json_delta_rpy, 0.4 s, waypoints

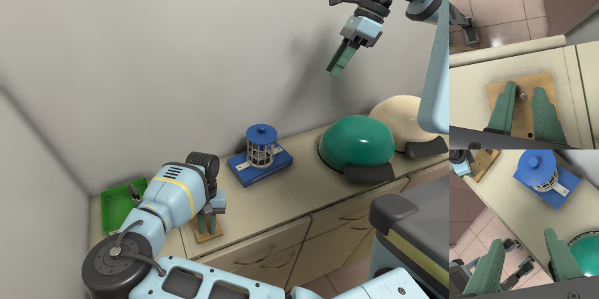R 508 -36 389, 0 44 -90, 83 -50 -24, 46. L 399 370 33, -34 14 -93, 39 92 0, 20. Base. Camera 56 400 690, 68 -20 -71, -34 -94 -6

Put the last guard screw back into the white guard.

{"left": {"rotation": {"roll": 0.0, "pitch": -0.1, "yaw": 0.0}, "grip": 0.14}}
